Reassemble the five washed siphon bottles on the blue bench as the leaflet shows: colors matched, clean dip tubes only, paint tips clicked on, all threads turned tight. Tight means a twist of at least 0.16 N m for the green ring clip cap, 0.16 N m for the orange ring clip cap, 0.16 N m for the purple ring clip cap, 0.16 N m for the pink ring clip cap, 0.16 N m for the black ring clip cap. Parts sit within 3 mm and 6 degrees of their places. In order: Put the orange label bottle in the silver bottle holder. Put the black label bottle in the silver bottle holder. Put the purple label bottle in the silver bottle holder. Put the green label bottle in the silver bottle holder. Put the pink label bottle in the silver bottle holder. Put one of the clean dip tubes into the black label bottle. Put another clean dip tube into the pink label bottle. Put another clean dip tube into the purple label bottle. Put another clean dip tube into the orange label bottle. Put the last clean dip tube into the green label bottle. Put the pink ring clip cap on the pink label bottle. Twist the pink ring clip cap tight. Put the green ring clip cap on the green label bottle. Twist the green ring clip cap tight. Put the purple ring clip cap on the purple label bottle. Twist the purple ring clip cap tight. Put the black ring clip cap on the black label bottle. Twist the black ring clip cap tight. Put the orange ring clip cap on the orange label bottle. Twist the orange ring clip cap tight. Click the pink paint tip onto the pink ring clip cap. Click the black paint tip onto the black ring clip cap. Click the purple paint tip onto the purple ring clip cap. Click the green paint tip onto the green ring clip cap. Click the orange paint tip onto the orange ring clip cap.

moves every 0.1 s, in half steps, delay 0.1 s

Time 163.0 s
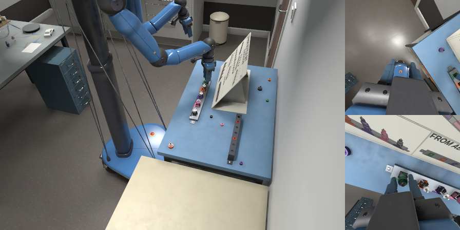C545 R544743568500600500536500407033e476675527 L521712650522597511544500410041e441685611

R500500500500390500500
R498500499500392500500
R498500499500392500500
R500500500500390500500
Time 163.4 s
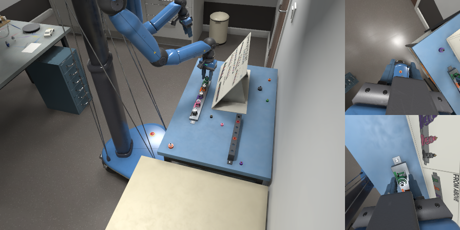C545 R544742568500600500597500474033e477674527 L521712650522597511544500410041e441685611

R500500500500390500500
R500498500500392500500
R500498500500392500500
R500500500500390500500
